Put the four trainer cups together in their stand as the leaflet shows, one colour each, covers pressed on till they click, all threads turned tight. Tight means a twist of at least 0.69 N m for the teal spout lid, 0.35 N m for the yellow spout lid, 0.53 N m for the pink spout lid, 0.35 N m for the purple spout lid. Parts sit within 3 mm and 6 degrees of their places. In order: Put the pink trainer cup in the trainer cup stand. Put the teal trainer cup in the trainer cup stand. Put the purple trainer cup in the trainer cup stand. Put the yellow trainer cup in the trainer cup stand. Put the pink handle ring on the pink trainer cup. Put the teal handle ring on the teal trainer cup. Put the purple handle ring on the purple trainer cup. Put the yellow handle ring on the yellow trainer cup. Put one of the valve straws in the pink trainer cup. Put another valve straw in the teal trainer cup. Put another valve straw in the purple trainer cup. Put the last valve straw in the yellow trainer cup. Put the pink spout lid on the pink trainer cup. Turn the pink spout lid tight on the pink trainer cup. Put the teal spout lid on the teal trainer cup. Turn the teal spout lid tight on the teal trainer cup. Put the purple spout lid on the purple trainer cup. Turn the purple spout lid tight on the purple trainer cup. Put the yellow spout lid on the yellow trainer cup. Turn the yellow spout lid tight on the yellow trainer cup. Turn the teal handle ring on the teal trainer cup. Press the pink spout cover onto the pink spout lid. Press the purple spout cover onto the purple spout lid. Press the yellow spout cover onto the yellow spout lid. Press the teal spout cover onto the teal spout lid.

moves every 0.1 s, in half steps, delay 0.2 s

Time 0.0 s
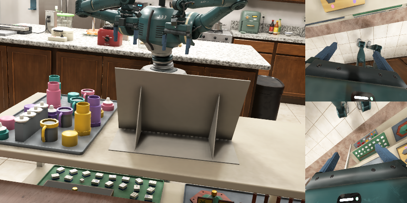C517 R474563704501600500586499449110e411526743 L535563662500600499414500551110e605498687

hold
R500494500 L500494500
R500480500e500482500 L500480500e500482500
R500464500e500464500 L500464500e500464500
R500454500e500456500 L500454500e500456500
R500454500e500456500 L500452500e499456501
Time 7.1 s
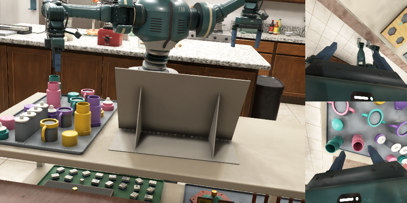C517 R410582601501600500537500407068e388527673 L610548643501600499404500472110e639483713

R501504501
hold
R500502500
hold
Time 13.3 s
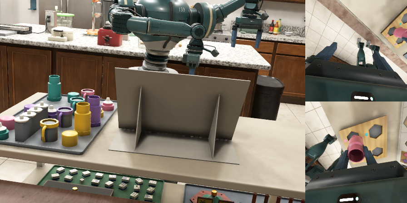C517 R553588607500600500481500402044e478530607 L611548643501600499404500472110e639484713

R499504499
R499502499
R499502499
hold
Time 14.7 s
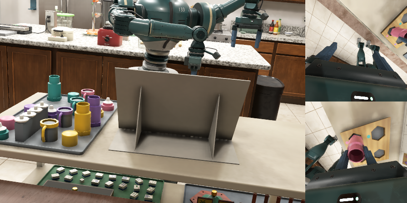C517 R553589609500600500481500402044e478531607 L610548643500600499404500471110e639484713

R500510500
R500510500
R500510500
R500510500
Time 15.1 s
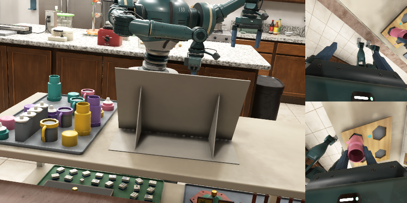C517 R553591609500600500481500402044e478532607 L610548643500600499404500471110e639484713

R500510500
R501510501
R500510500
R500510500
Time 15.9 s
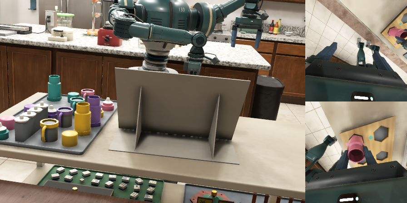C517 R553596609500600500481500402044e478534607 L610548643500600499404500472110e639484713

R500510500
R500510500
R500510500
R500510500
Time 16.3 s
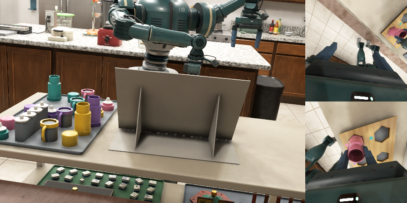C517 R553598609500600500481500402044e478535607 L610548643500600499404500472110e639484713

R500508500500500500514
hold
hold
hold
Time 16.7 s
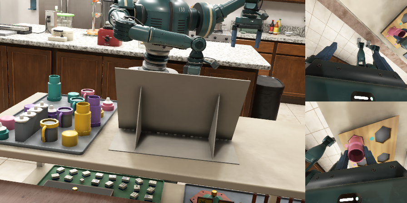C517 R553600609500600500481500402044e478536607 L610548644501600499404500472110e639484713

hold
hold
hold
hold
hold
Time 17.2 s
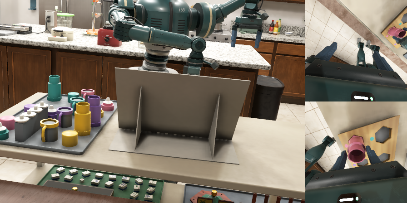C517 R553600609500600500481500402058e478536607 L610548643500600499404500471110e639484713

hold
R500470500
R499440501
R489422503
R472420504500502500500
R442438506
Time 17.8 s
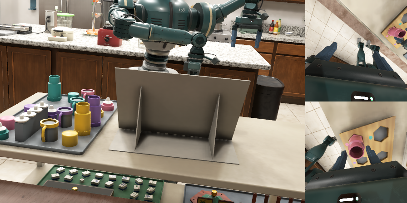C517 R553591609500600500481500402058e477531607 L610548643500600499404500471110e639484713

R415466511501502501500
R400488513501504501500
R394502513503506500503
R393506514501506501500
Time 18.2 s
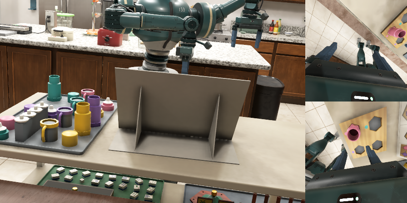C517 R538580611500600500480500402058e460526606 L610548643500600499404500472110e639484713

R393508514501506501500
R393508514501506501500
R390508514501506501500e389496544
R393508514501506501500
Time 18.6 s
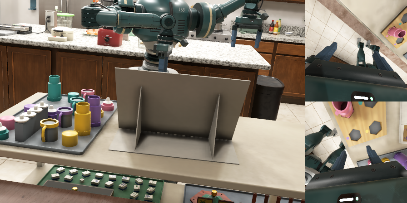C517 R515581614500600500475500403061e436528611 L610548643500600499404500472110e639484713

R394506513500506500503
R393506514501506501500
R393506514501508501500
R394506513501508501500
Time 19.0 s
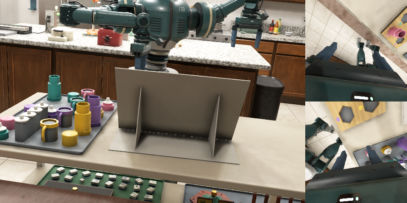C517 R491582616501600500471500404064e413527626 L610548643500600499404500472110e639483713

R394506513500506500500
R394506513500506500500
R396506514501506501500
R396506514501506501500
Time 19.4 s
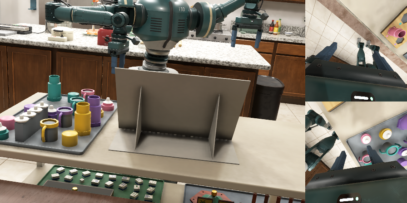C517 R467583619501600500466500406064e395527651 L610548643500600499404500472110e639483713

R394506513500506503503
R393506514500508503500e479498612
R394506513500508500500e490504604
R396506511500506500500
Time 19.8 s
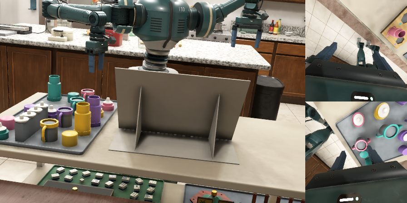C517 R443585622500600500461500408067e388526677 L610548643500600499404500471110e639483713

R394506513500504500500
R396506514501504501500
R399506514e507502556
R417508509
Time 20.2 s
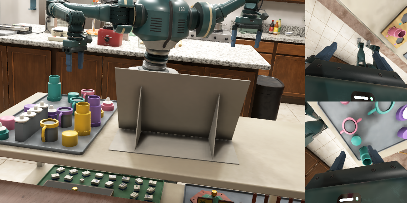C517 R419586625501600500457501410067e388525695 L610548643500600499404500472110e639483712

R439508506
R469510504
R492514500
hold
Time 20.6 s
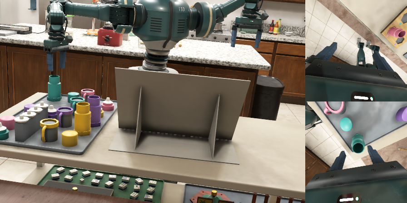C517 R403588627501600500456501410067e389525701 L610548643500600499404500472110e639483712

hold
R500500500
hold
R500504500
R501518499
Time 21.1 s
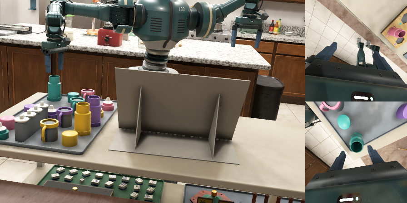C517 R403589627500600500456500410067e389525701 L610548643500600499404500471110e639483712

R501534496
R500544497
R500546500e497508492
R500536500
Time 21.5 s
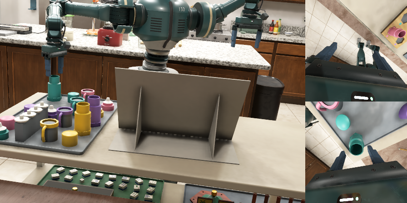C517 R403596627500600501456501410067e389525699 L610548643500600499404500472110e639483712

R501522499
R500510500
hold
hold
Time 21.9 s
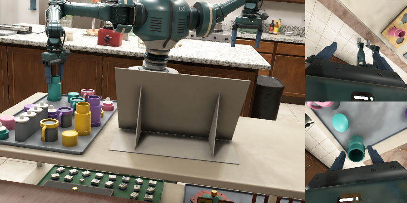C517 R403601627500600501456500410067e389526697 L610548643501600499404500472110e639483712

R500500500500500500460
R500500500500500500460
R500500500500500500460
R500500500500500500460
R500500500500500500460
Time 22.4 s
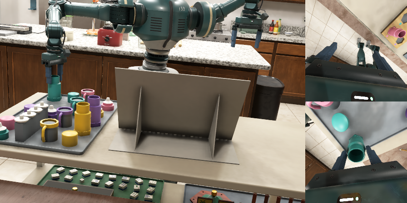C517 R403602627500600500456500410050e389526697 L610548643500600499404500471110e639483712

R500500500500500500490
R500500500500500500490
R500500500500500500490
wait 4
R500476500
R501448499
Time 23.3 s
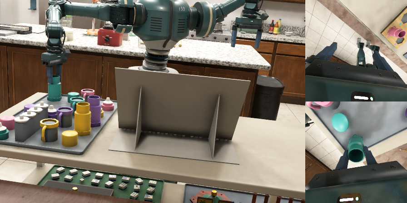C517 R403602627500600500456500410044e389526698 L610548643500600499404500471110e639483712

R507426498
R518420495e502506504
R545434485
R572456477500498500500
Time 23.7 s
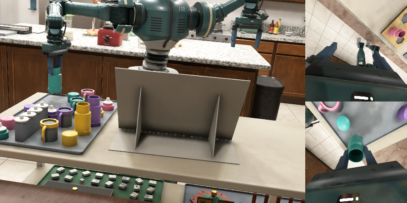C517 R405587626500600500456500410044e389525700 L610548644500600499404500471110e639483712

R588478471500496500500
R597496471500494500500
R598502469500494500500
R598502469499492499500
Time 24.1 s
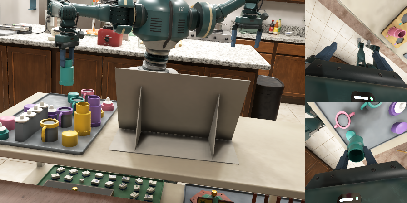C517 R423581620499600500459500409044e387525686 L610548643501600499404500471110e639483712

R597502471500492497500
R597502471500492500500
R597502468500490500500
R598502469499490499500
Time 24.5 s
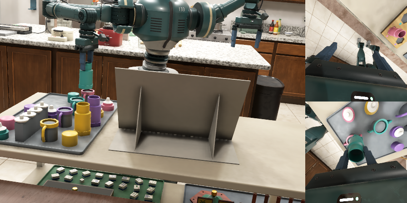C517 R445581614500600500464500407044e390526664 L610548644501600499404500472110e639483712

R598504469499492499500
R598502469499490499500e554502400
R598502469499490499500e563498405
R597502471500490500500
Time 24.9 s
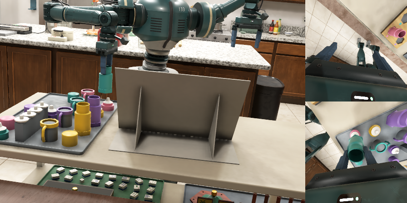C517 R467582607500600500471500404044e400528641 L610548643501600499404500472110e639483712

R595502469500492500500
R597502468499492499500
R597502471499490499500
R597502471499490499500
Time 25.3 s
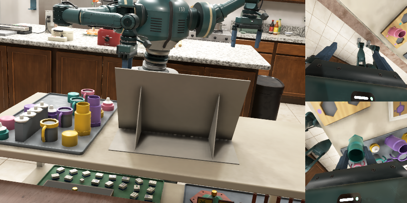C517 R489583600500600500478500403044e417529622 L610548643501600499404500471110e639483712

R598502469499492499500
R598502469500492500500e589496458
R598502469500490500500
R597502468499490499500
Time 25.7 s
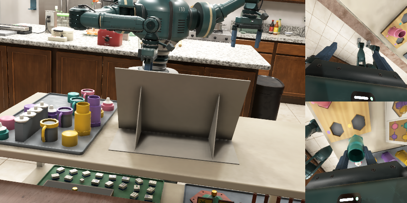C517 R511583593500600501485500401044e438529611 L610548643501600499404500472110e639483712

R595504469499492499500
R595502469499494499500
R598506469499496499500
R593510469499496499500
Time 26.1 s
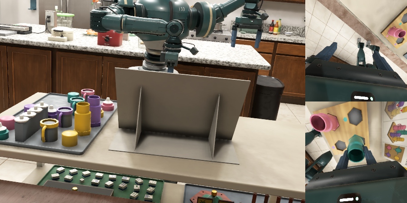C517 R532584587500600501491501400044e460529606 L610548643501600499404500471110e639483712

R569522477
R542530485
R518526492
R504518496
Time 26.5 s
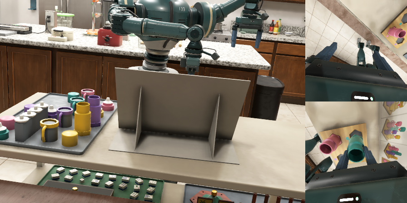C517 R548589582500600500492500400044e477531607 L611548643501600499404500472110e639483712

hold
hold
hold
R500500500
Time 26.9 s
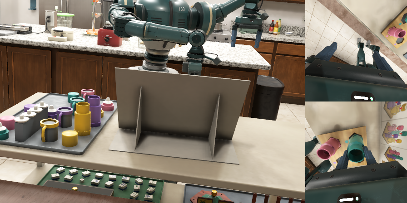C517 R549591581500600500492500400044e478533607 L610548643500600499404500472110e639483712

hold
R500504503
R500508506500498500500
R500510503
R500510500
R500510500
R500510500
